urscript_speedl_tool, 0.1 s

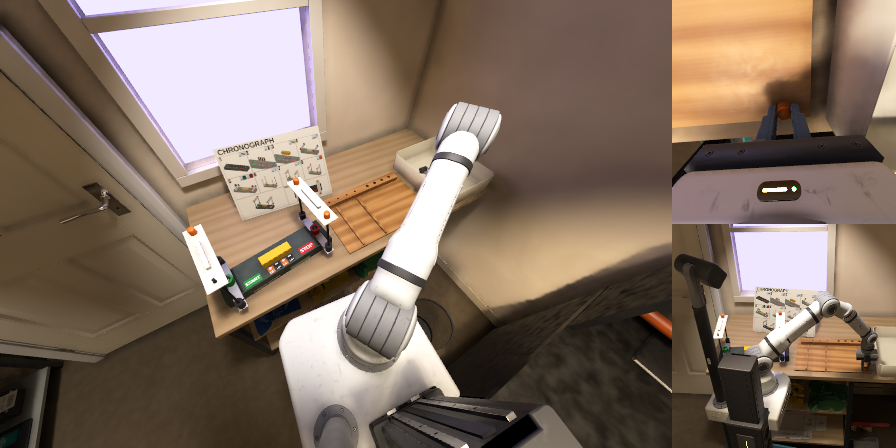R 391 749 636, 0 100 1, 87 0 50, 19. Base. Head -23 54. Camera 776, 0 81 59, 100 0 0

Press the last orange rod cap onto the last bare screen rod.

speedl(in_tool([0.000, 0.000, 0.000, 0.00, 0.00, 0.00]), a=5)
rq_move(255)
set_base([0.000, 0.000, 0.00])
set_head([0.00, 0.00])
